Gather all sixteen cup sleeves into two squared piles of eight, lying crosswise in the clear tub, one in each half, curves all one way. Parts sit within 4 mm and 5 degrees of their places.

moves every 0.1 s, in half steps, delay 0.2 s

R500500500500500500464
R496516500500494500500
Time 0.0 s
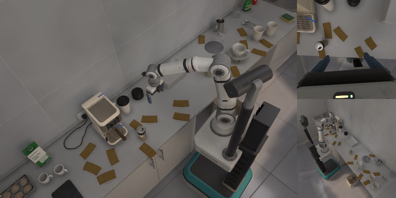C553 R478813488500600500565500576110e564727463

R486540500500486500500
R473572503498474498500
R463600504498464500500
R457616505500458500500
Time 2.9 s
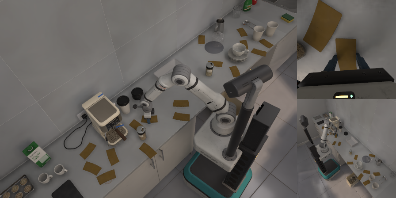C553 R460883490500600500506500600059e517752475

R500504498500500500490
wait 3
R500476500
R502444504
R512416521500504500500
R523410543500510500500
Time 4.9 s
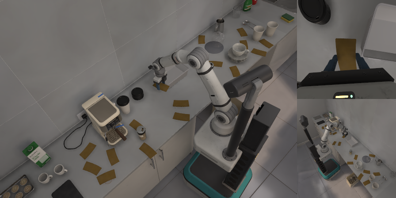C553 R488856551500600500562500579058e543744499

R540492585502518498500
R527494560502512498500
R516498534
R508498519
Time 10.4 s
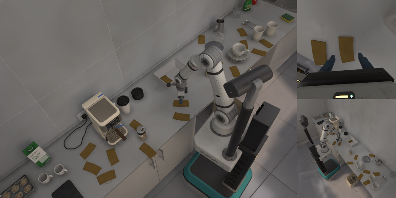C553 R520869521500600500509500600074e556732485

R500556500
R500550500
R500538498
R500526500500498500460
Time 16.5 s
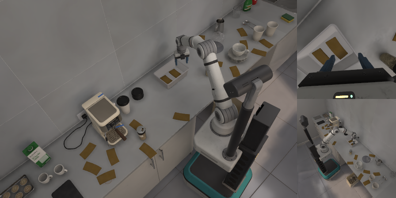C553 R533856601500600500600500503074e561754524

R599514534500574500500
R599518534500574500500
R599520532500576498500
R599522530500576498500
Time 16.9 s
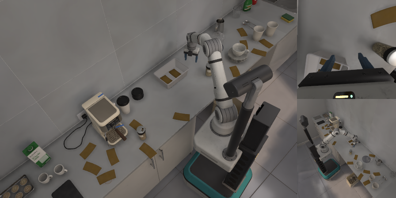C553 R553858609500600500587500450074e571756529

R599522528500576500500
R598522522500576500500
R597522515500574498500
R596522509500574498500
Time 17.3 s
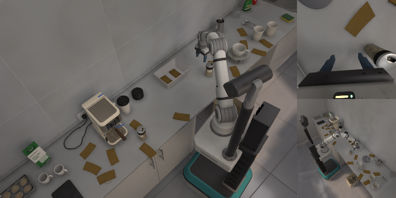C553 R574863615499600500547500412074e581761534

R590522506500570500500
R572518502500556500500
R552512502500540498500
R530506500500526498500
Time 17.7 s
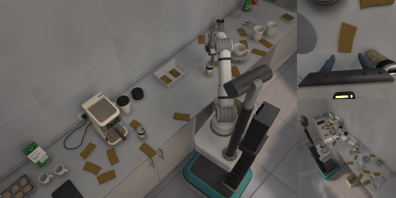C553 R594868617499600499496499400074e590764537

R518504500500514500500
R508502499500506500500
hold
hold
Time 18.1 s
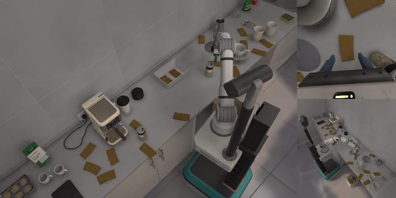C553 R600869617499600500480499402074e592765537

hold
R502522498
R504544498502500500500
R504554498
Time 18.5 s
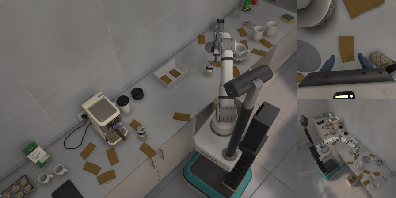C553 R600870617500600500479500402074e592765537

R502546498
R500536498
R500526500500500498460
R500518500500500498460
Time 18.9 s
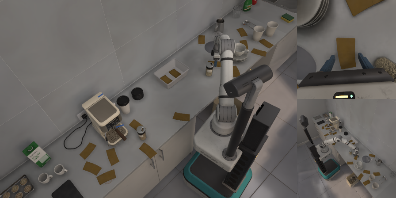C553 R601881617500600500479500402074e593770540

R500510500500500500460
R500504500500500500460
R500504500500500500460
R500504500500500500490
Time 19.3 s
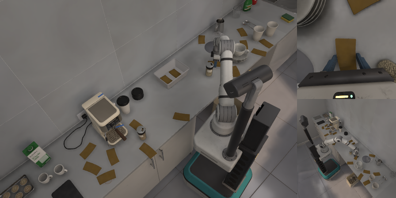C553 R601883617500600500479500402059e592771541

R500504500500500500490
R500504500500500500490
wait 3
R500476500
R500446500500498500500
R498410500500486500500
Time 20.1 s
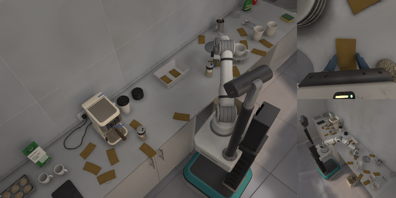C553 R601882617500600500479500402058e592770541

R494392497500472500500
R476392495500458500500
R455406491500446500500
R427430483500434500500
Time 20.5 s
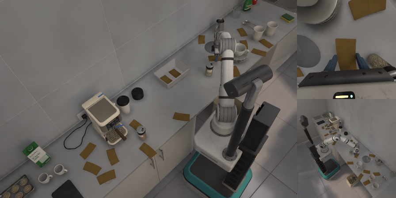C553 R599861616500600501498501400058e591760533

R410452479498426500500
R402474476498424502500
R404486479500422502500
R408494479500422502500
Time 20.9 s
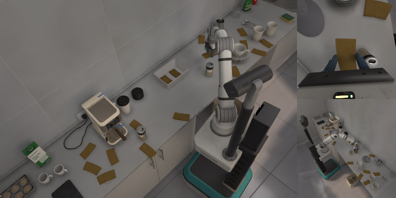C553 R581850612500600500547500412058e583753527

R408498477500422500500
R408500479500422500500
R410500479500422500500
R410500479500422502500
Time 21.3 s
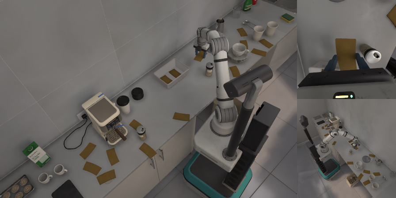C553 R562849607500600501588500452058e574751524

R408500477500422502500
R402502476500422500500
R398506476500424500500
R394520476500424500500
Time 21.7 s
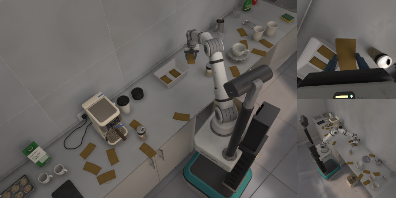C553 R542849603500600500600500508058e565750522

R396534476500428500500
R412554480500438502500
R435576484500452502500
R465594492500474502500
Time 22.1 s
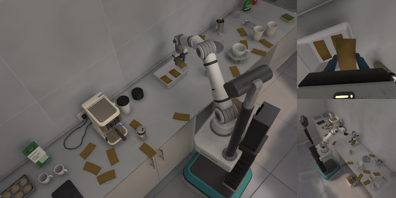C553 R521856597500600500583500556058e554754522

R486600496500490500500
R496584500
R500560500
R502534498
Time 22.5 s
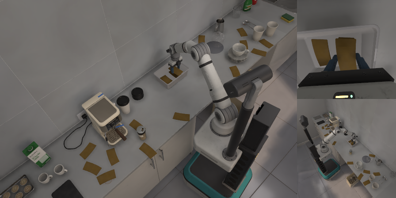C553 R516876596500600499575500566058e549763528

R502520498
hold
R500502500
hold
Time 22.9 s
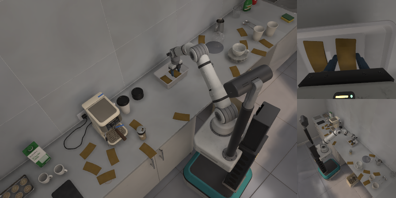C553 R516881596500600500575500566058e548766530

hold
R500500500500500500510
R500500500500500500507
hold
hold
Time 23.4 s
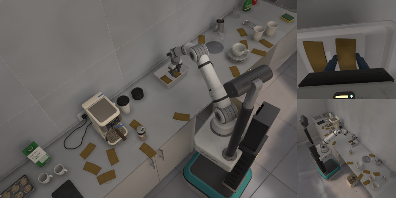C553 R516881596500600500575500566067e548766530

R500484500500500500506
R500458500
R502426500
R506398499500502500500
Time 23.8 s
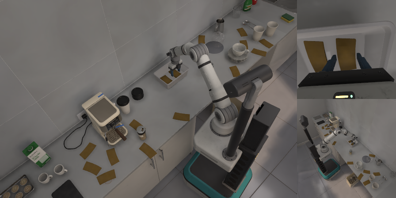C553 R516877596500600500575500566069e549764529

R522388499500504500500
R549398498500506500500
R581422495500508500500
R607446494498512500500
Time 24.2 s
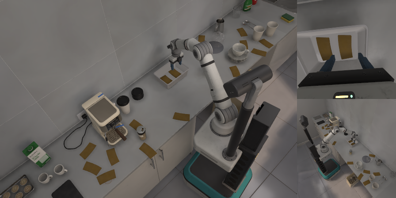C553 R521856596500600500577500564074e555753521

R623466494498514500500
R630480493500516498500
R632488493500518498500
R632492493500518500500
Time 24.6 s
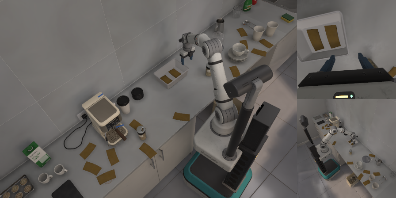C553 R546848595500600500583500556074e568745516

R632494493500520500500
R632492493500520498500
R632492491500520498500
R632492493500520498500
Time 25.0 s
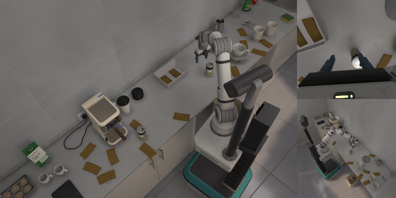C553 R573846594499600500590500544074e580742513

R632494493498520500500
R632494493498520500500
R632496493500520498500
R632500493500518498500
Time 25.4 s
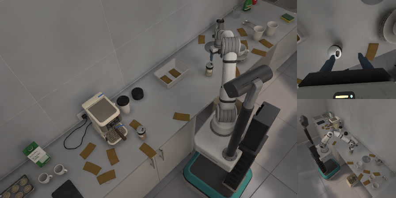C553 R601845593499600500595501530074e591741512

R626516493500516498500
R615536495500516498500
R591562497500514498500
R559584497500512500500
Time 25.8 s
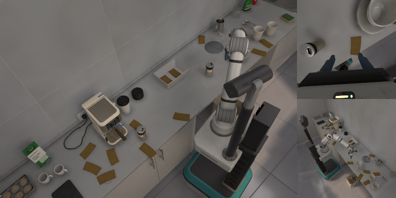C553 R628848592500600500598500518074e603744514

R528588499500508500500
R510574499500506498500
R502550500500504498500
R498530500
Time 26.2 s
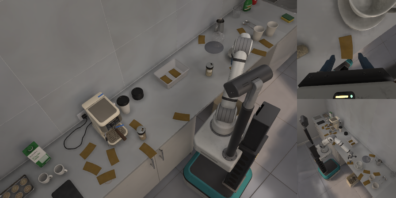C553 R636865591500600500599500511074e609752521

R498516500
hold
hold
hold
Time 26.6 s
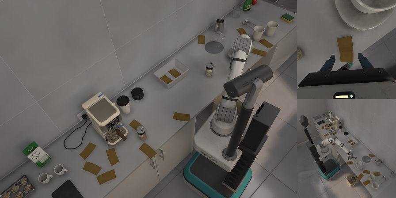C553 R636869591500600500599500510074e609754523

R500522498
R498546498
R498556498500498500500
R498550500
R500538500
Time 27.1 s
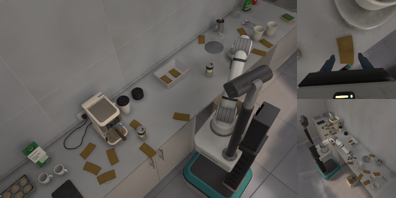C553 R636875591500600500599500510074e611757526

R500528500502500500460
R500516500502500500460
R500510498500500500460
hold
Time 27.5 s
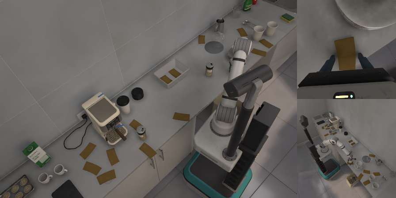C553 R636883591500600500599500511074e612760528

R500506500500500500460
R500506500500500500490
R500506500500500500490
R500506500500500500490
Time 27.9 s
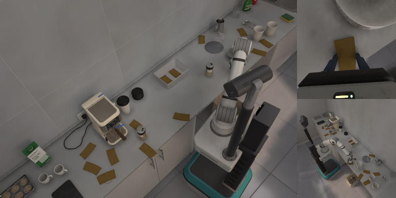C553 R636883591500600500599500511058e612760528

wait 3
R500476500
R500440500500502500500
R498402500500512500500
R492384499500522500500
R470388502500532500500
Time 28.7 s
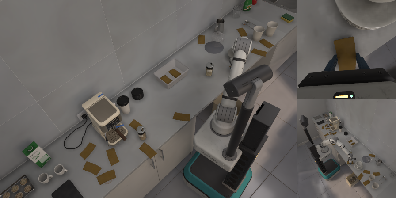C553 R636875591500600501600500510058e610754523

R443404503498542502500
R411428506498552500500
R386450507500560500500
R372472507500568500500
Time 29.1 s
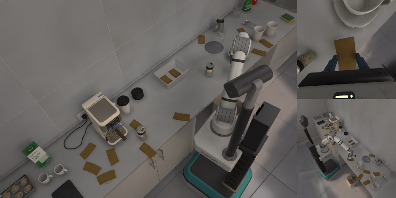C553 R628853591500600500599500483058e601745515

R370484507500574502500
R370492509500576502500
R372494507500576502500
R375494505500578500500
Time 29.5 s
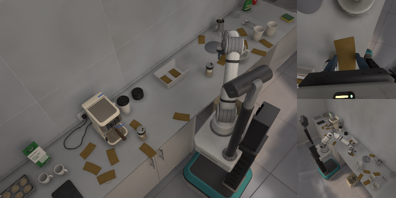C553 R601847592501600500578500438058e589741513

R376494508500580500500
R374494507500578500500
R374494507500578502500
R372492507500578502500
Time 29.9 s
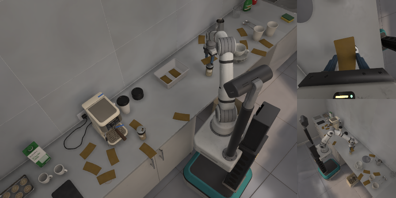C553 R574846594501600500532499405058e578742513

R370494507500578500500
R368496509500576500500
R368502509502572500500
R374518507502564500500
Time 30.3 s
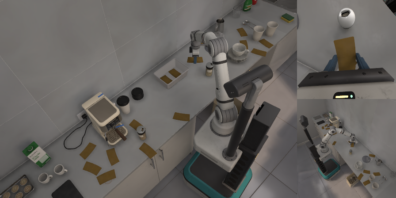C553 R547844595501600499476500403058e567745515

R385538505500558502500
R413564504500550502500
R445588504502540500500
R473608503502526500500
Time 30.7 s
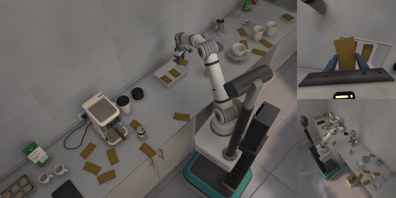C553 R521850596500600499436500423058e554753520

R492616501500512502500
R500598500500504502500
R502568498
R502538498
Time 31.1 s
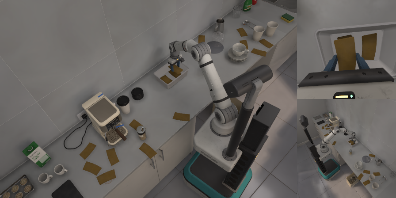C553 R516872596500600499425500434058e549763528

R502522500
hold
R500502500
hold
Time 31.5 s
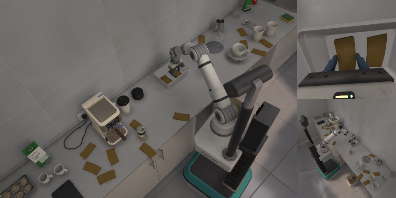C553 R516880596500600500424500435058e548765530

hold
R500500500500500500510
R500500500500500500507
hold
hold
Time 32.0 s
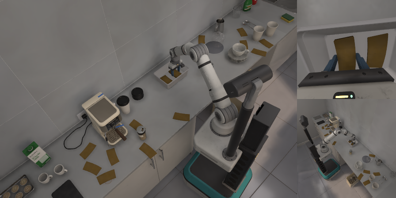C553 R516880596500600500424500434061e548765530

R500494498500500500509
R500472500
R500444498
R499418488
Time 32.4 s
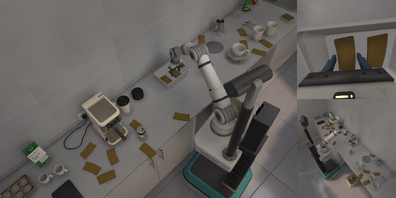C553 R516878596500600500424500434074e549764529

R499406472500494498500
R499416443500468498500
R497438419500442500500
R497464409500426502500
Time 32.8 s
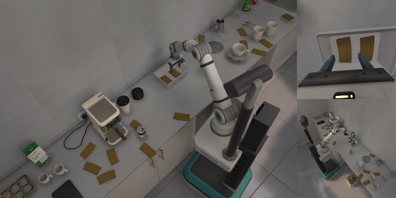C553 R516861590501600500431501428074e552753519

R497484409500420500500
R498496415500418500500
R497502421498420500500
R497504425498420500500
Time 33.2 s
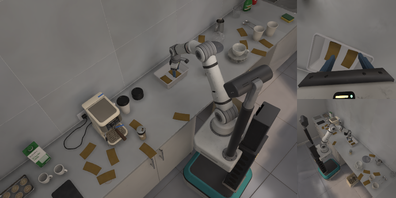C553 R515856571500600501481501402074e554742506

R498504427498420500500
R498504429500418500500
R498504431500418500500
R498504433498418500500
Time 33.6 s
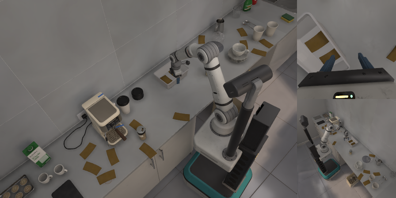C553 R515857556500600501539501408074e555737497

R498504435498420500500
R498504435498420500500
R498504435500418500500
R498504433500418500500
